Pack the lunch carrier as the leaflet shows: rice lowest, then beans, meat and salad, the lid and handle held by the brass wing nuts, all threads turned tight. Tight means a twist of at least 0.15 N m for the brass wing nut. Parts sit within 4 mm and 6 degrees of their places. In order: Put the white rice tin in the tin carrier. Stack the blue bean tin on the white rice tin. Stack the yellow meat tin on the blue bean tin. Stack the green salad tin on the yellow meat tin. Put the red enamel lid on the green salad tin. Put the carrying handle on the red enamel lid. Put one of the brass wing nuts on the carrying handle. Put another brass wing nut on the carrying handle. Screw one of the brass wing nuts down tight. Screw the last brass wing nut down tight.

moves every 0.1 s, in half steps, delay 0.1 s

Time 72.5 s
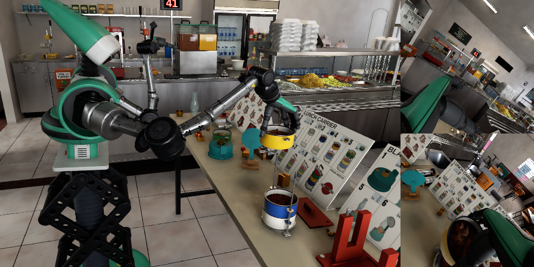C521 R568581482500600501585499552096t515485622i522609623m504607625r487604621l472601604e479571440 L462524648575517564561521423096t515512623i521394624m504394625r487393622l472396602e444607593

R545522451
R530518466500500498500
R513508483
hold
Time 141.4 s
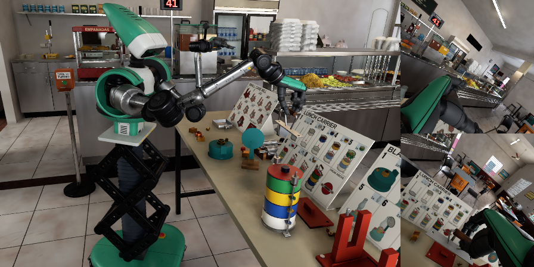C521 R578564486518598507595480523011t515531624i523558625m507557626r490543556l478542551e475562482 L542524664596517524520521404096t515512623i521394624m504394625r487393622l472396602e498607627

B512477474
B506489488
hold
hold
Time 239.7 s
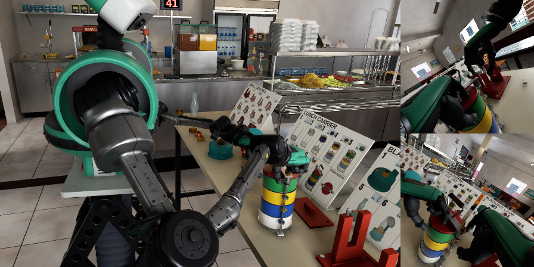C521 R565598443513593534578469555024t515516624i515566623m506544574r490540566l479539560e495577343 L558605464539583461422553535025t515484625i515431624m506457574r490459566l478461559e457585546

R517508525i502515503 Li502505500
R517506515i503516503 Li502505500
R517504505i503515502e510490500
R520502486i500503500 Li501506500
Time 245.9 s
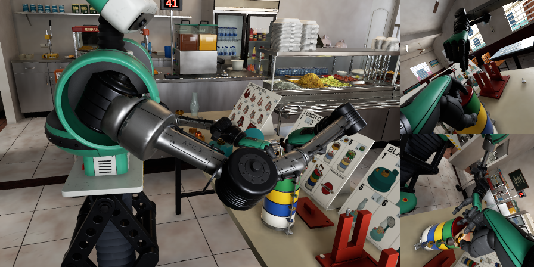C521 R575591448514594532430486570005t515532625i516561625m506544575r490540566l478539559e523563371 L559606464539583461422552535029t515484625i515422625m506457574r490459566l478461559e457585546

R514502508498584533500e477516456
R507500503498588531500e471516444 Li503521496
R503500504500588531500
R503500504499590527500
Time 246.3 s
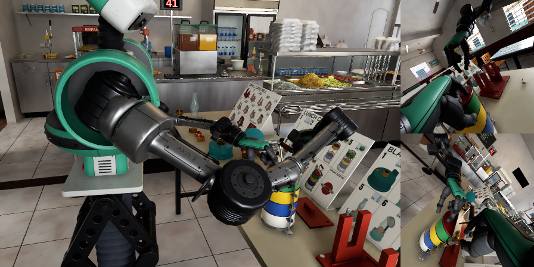C521 R577592449507597523486478597005t515532625i516561625m506544575r490540566l478539559e519566364 L558606464539583461422553535029t515484625i515424625m506457574r490459566l478461559e457585546

R501500506499590525500
R502500508498592523500 Li502520497
R500500510496590523500 Li502519497
R502498510496586519500
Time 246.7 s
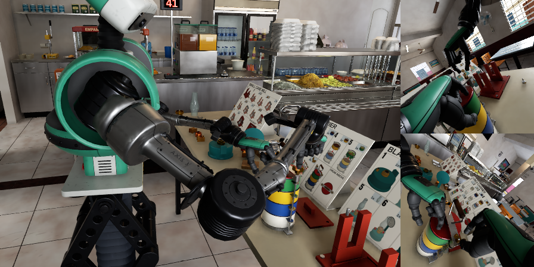C521 R577592450503598518550483585005t515532625i516561625m506544575r490540566l478539559e515566356 L558606464539583461422553535028t515484625i515424626m506457574r490459566l478461559e457585546

R502500510495576517500
R503512506496552511500
R503526504497528507500 Li501518496
R502532500
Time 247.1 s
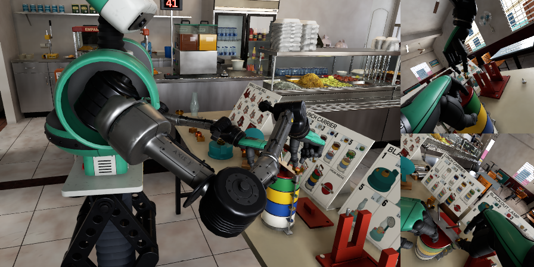C521 R576593451500599514583492555005t515532625i516561625m506544575r490540566l478539559e516567359 L558606464539583461422553535029t515484625i515424626m506457574r490459566l478461559e457585546

R502528500499508504500t500503500i500498500
R504516499500534510500t500506500i500496500 Li501517497
R504506501503566516500t500503500 Li502517497
R502502500511584516500t500500499i501496500
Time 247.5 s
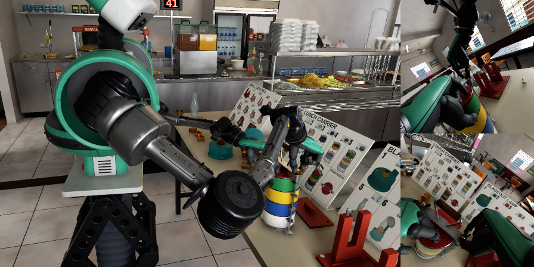C521 R576597451498599514592497539003t515533625i516559625m506544575r490540566l478539559e515570361 L558606464539583461422553535029t515484625i514424625m506457574r490459566l478461559e457585546

R502502498519588513500t501506498i500497499m500500499 Li502516497
R499504496524590508500t503511497i501493498m500500497r500500498l501500498e494526534
R497502496525590503500t503514497i501491497r500500497
R496502499525588501500m500500497l501501497
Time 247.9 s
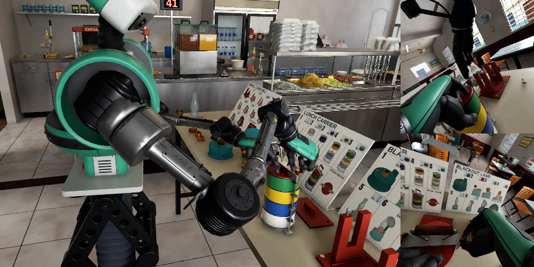C521 R576598451502596528598504479002t514534624i516558626m506544573r490540565l479539558e515575368 L558606464539583461422553535029t515484625i515423625m506457574r490459566l478461559e457585546

R498502500520582500500t503512497m500500497r500500497
R498502502511554502500m500500497r500500497l501500498 Li502516497
R500502502504522501500t504511497m500500497r500500497l500500498
hold
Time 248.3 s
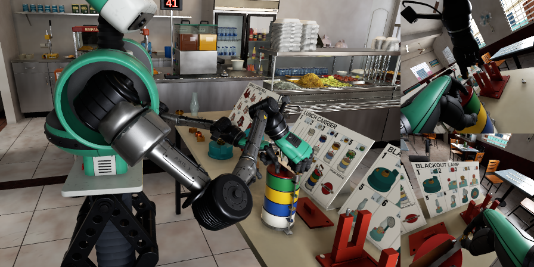C521 R576597451517592534578509438001t513535625i516559626m506544569r490540561l479540555e513580377 L558606464539583461422552535029t515484625i515423625m506457574r490459566l478461559e457585546

Rm500500497r500500497l500500498 Li501515498
R502502502498496500500t504508498i501493498m500500498
R504502501496482501500t501503499i500498499m500500501r500501500l501500500
R505500503492468502500t500499500i500501500r500500502l500500501e505486473
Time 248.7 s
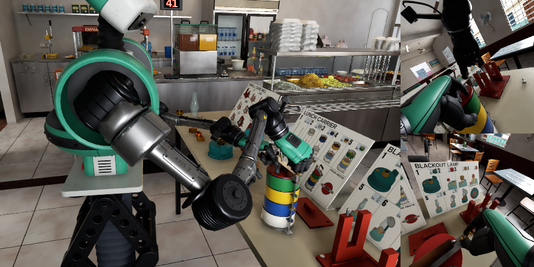C521 R576598451516592534579509439002t514535625i516559626m506544567r490540559l479540553e513580377 L558606464539583461422552535029t515484625i515423625m506457574r490459566l478461559e457585546

R507490503490458500500i500501500
R506478501490456500500t500498500i500502500l500500501
R504468501492460500500t500497500i500502500
R504466499490462500500m500500501r500500501l500500501
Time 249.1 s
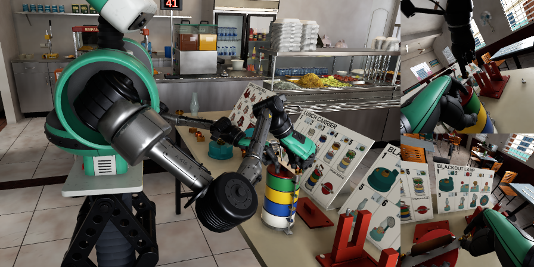C521 R576595451507595531593505464004t513533625i516561626m506544569r490540561l479540555e515576372 L558606464539583461422552535029t515484625i515423625m506457574r490459566l478461559e457585546

R504476501485448497500t501499500m500500502r500500502l500500502 Li501515498
R506492501479428496500r500501503
R504500499480412490500m500500502r500501503l500500502
R504500497483406485500i500499500m500500502r500500502l500500502
